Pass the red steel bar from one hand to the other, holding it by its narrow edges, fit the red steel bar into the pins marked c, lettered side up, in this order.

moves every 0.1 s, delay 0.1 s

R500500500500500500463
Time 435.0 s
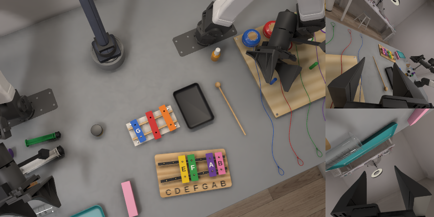C576 R427707234548529417587472540075 L574709314465528410418445515075

R508499507503500502500 L500498500500500497500
R519497519506500505500 L499495500499500491500
R532495534511499509500 L499491499499501484500
R542490546515500512500 L499487499499501477500
R542490552518503515500 L498486498498501473500
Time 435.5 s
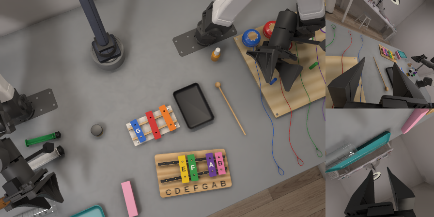C576 R435706240551534421586474544038 L574708314467529410415450515075

R539497555521507518500 L497487498499501471500
R533508556523510521500 L496488498499501471500
R529516555524512524500 L495489497499502471500
R526519554523513525500 L495489497499502471500
R526518554522514524500 L494490496499503471500
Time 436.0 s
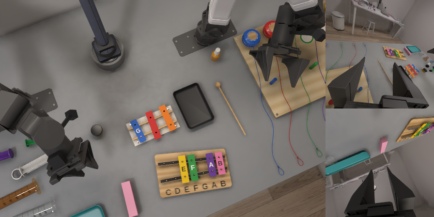C576 R458703262549559436586478546038 L573701314477536409403481517075

R527518555521514524500 L493490496499503471500
R528519558522512523500 L492490495499503471500
R529522560522511523500 L491491495499503471500
R529525561522509522500 L490491494498503471500
R530529560522507521500 L489492494498503472500
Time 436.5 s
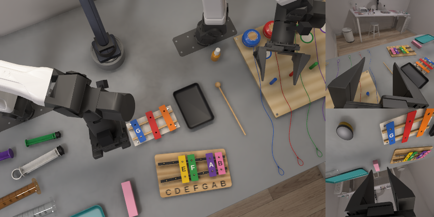C576 R473708280531581450592489538038 L571696312486538409403513520075

R532533558521504517500 L489492493498504472500
R532534550517502512500 L489493493498504473500
R531533540512501505500 L490494493497504475500
R521530529508500503500 L491496493497504477500
R508527520505499503500 L492497494498503481500
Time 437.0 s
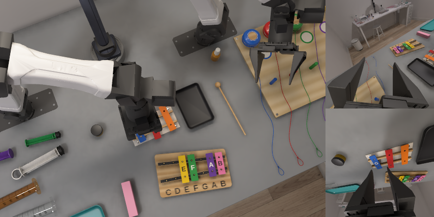C576 R487720298513593466594500535038 L566691310494536407415547524075

R502520512503500502500 L494499495498502484500
R501514508502500501500 L496500496499502488500
L497502497500501492500
hold
L500504498501500497500
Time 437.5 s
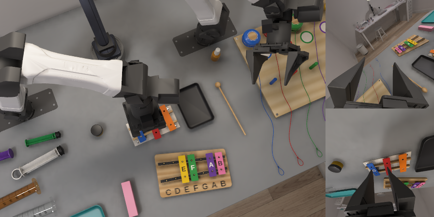C576 R488724301512594468594500535038 L564689309497534406424561525075

hold
hold
R504513508502498499500
R514518512502495496500 L499505499
R518523515503493495500
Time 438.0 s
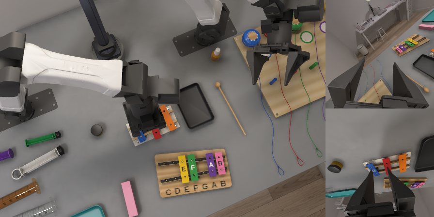C576 R488724301512594468593500536038 L564688309497534406426562525075

R519527515503493495500
R514528510
R506527501502497500500
R500523497501499502500
R497518496
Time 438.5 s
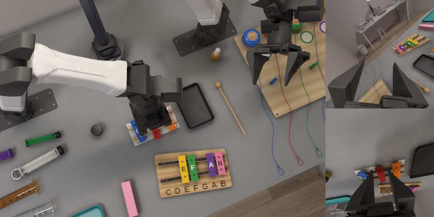C576 R493730303518594470592494539038 L564688309497534406426562525075

R496515497
hold
hold
hold
R497509498501499503474
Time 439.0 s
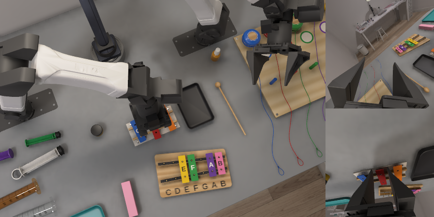C576 R492732303518594470592495539038 L564688309497534406426562525075

hold
hold
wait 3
R498491498501500501490 L495503498500501496467
R499474498502499499500 L491502496499503492500
R499462496505499492500 L486500494497505487500
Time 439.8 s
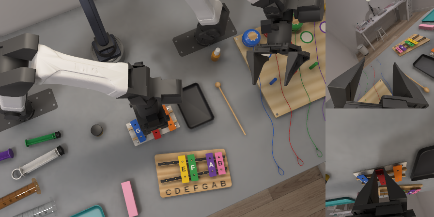C576 R492732303518594470592495539019 L564688308497534406426562525071

R500452493509498484500 L482500492495507483500
R502447491512498476500 L480500490494508481500
R501451490514497472500 L479500489493510480500
R501464492514496471500 L478501488493511480500
R504475495515495472500 L478502487492511480500
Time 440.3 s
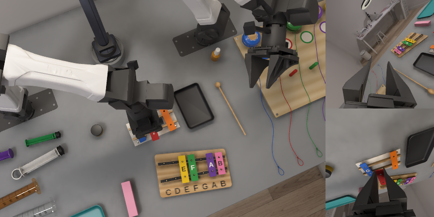C576 R491719299531592477591479537019 L556688306493529405440575527042

R506480496515494471500 L476504486491512481500
R508478496516494469500 L474505486491513482500
R510474495515494467500 L473506485490514484500
R511471495515493466500 L472505485490514485500
R512470495515493465500 L470506483490515486500
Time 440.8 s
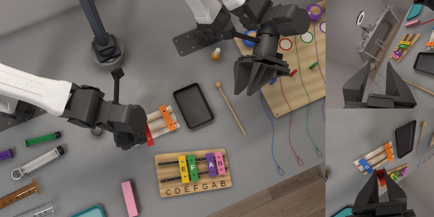C576 R488715295555583491581450531019 L546689302481523405460587529042

R512470496514493465500 L469507482490516488500
R510471497513493467500 L467508481490517489500
R509470498512493468500 L465508481490518491500
R509466499513493468500 L463507479488518491500
R509462498513494466500 L461506477486519492500
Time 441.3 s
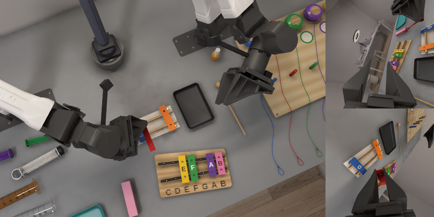C576 R489711291577564503561424523019 L533692296461517409477594527042

R508460498514494465500 L460502473483519491500
R506458499514493465500 L459496470480518492500
R503456499513493464500 L457492469477517492500
R501456499513492465500 L457488468475516493500
R496460498512492467500 L461487470477514495500
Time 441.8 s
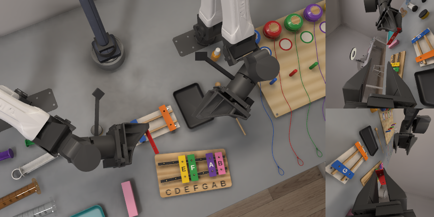C576 R490703288593535513533406512019 L517698289439511422489597523042

R492463498512493469500 L465488472480512497500
R491469497510494473500 L470492477486510499500
R491477497509495479500 L473495482491509500500
R492489498507496487500 L478497486495507500500
R494498498505498494500 L483497489497505500500
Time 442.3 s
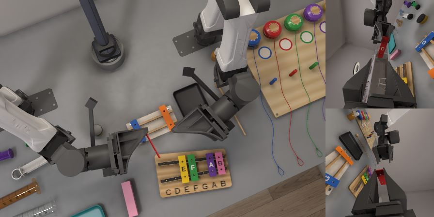C576 R489697286598506519506400499019 L504699281426502433494599509042

R495502499 L490497492498503500500
hold
R496503501502499500500
R496503501
L498498493499499501500
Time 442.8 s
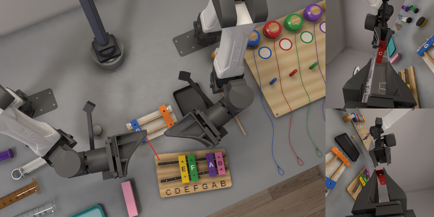C576 R489696285598500520501400496019 L500698279423501436495600508042

L495497485499496501500
L491497476498492502500
L486497472497491503500
L483497471497491503500
L483498474
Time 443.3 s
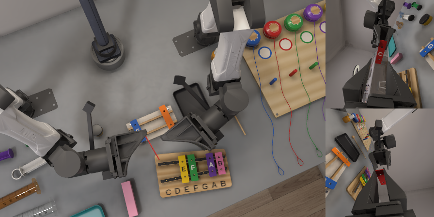C576 R489696285598500520501400496019 L497699276425501434494599508042

L484497478499494502500
L486498482500496501500
L488500485502498501500
L490502489
L492504491503500501500
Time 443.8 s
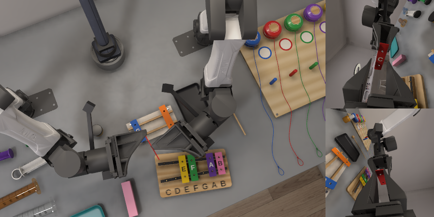C576 R489696285598500520501400496019 L491699271427499431493600507042

L494505493
hold
hold
hold
L498502495503499501470
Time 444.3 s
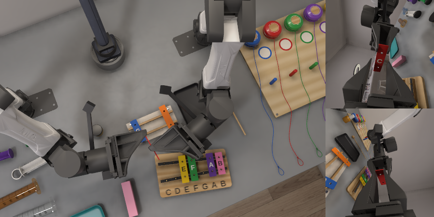C576 R489696285598500520501400496019 L490700270427500432493599507042

hold
hold
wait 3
R497501501501499500531 L498503495503500501490
hold
hold
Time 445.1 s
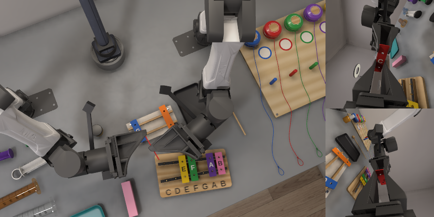C576 R489696285598500520501400495019 L490700270427500432493599507019

hold
hold
hold
R483501495 L505502498503501495500
R469500488499500502500 L512503500504502489500
R457500480494502506500 L515504499505503482500
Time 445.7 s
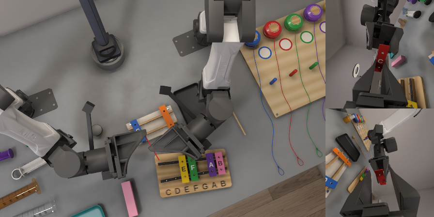C576 R488697284598501520502400495050 L490701270427502432493599509019

R452498477487503510500 L516501498503505476500
R455497481481501514500 L513502495503507472500
R459504485479501519500 L509510495506508470500
R464511486481501523500 L507520497510509469500
R466515486482501525500 L507525499513508468500
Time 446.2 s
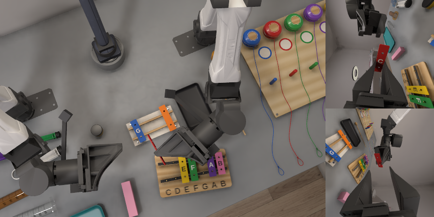C576 R474692273599511510509401513050 L494698267427520434518598509019

R465518487483502526500 L507525500513507468500
R465518487483503526500 L508524500512507467500
R466516486482504525500 L506524500512507467500
R467514486481505524500 L505526499513507467500
R467511485480505524500 L506530499514507466500
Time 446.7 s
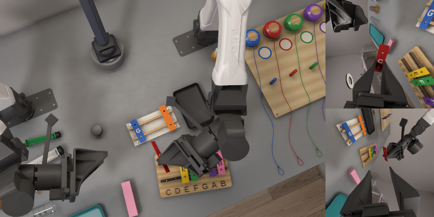C576 R464694267594535500533411532050 L496701263434547441549586514019

R466509482479506524500 L508531499514506466500
R465506480477506524500 L509529499513506466500
R463504477476506525500 L510527499513506466500
R461503476475506525500 L511524498512506467500
R460501474475507525500 L512523499511506468500
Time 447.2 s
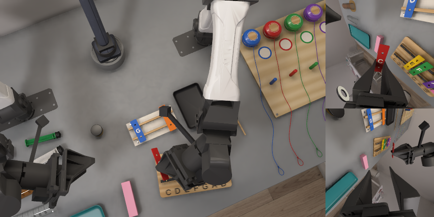C576 R455695261583553485553430547050 L496706259451572451575564518019

R461500474476507524500 L514524501512506468500
R463498474477507523500 L516525503513506467500
R468496476479507519500 L517526504514506467500
R473494479482506516500 L517526504514507466500
R480493484 L518526504513507466500
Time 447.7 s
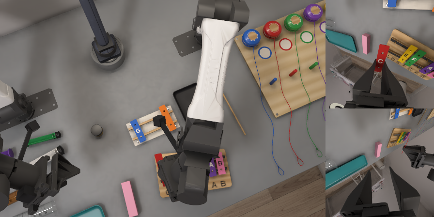C576 R445696254568565466570456557050 L498712256474588461592535518019

R486492488490504507500 L517526503512508467500
L513525501509507472500
L509524498506506478500
L505525498
L502525498502503491500
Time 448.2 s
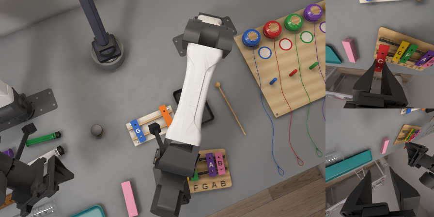C576 R442695251563566459574465557050 L500720255499596471599505514019

L501520499
R496493496497501501500 L500516499
L499514500501502497500
hold
hold
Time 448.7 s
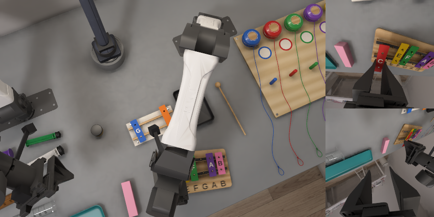C576 R442695251562566459574466557050 L501724255503596472599501513019

L498514502503502499500
L497517503504501501500
L497521504505501501500
L496522504506501501500
L496522504506501501500
L496520504
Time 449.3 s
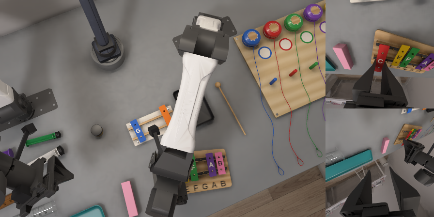C576 R442695251562566459574466557050 L501726255503596474599501513019

L497516503
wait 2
L496511502503500502500
L496512502503499502500
L496515503504498502500
L496517503
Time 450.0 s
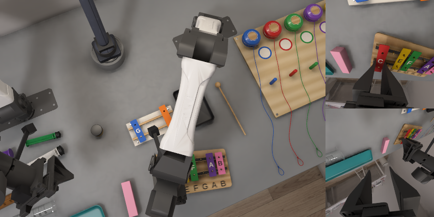C576 R442695251562566459574466557050 L500728256502597476599501513019

L497519503505498501500
L497520504
L497520504505499500500
L497519504
hold
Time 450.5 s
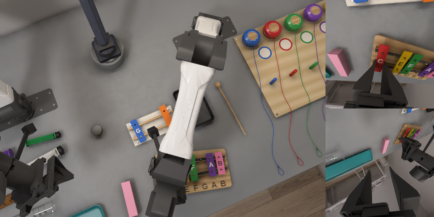C576 R442695251562566459574466557050 L500731256502598478599501514019

L498515503
R497493497
hold
L498513503504499501514
hold
hold
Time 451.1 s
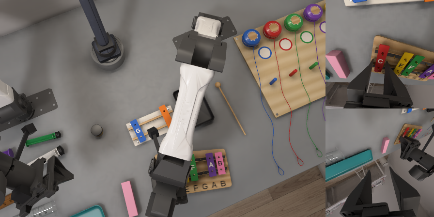C576 R442695251562566459575466557050 L500732256502598479599500514033

hold
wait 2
L499486505501499500500
L500464509500499499500
L500447515499498499500
L499435521
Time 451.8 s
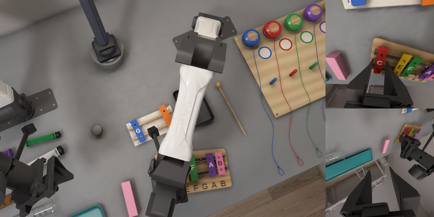C576 R442695251562566459575466557050 L501731258503598482599499513033

L497434529
L495443537497498499500
L494457536498499499500
L495476533500500498500
L498491525
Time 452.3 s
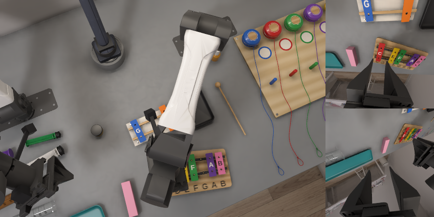C576 R442695251562566459575466557050 L499713265502597476599501514033

hold
hold
hold
L502495506500499499500
hold
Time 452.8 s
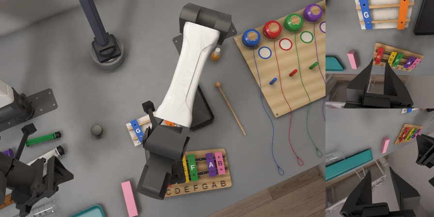C576 R442695251562566459575466557050 L498713269503598478599500513033

hold
hold
hold
hold
hold
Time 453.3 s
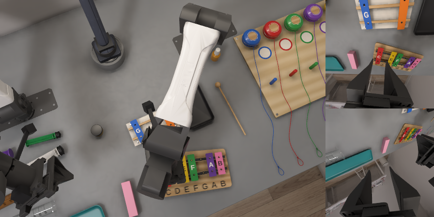C576 R442695251562566459575466557050 L498713269503598478599500513033

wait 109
R497495498
hold
hold
hold
hold
hold
hold
hold
hold
hold
hold
hold
hold
hold
hold
hold
hold
hold
hold
hold
hold
hold
hold
hold
hold
hold
hold
hold
hold
hold
hold
hold
hold
hold
done
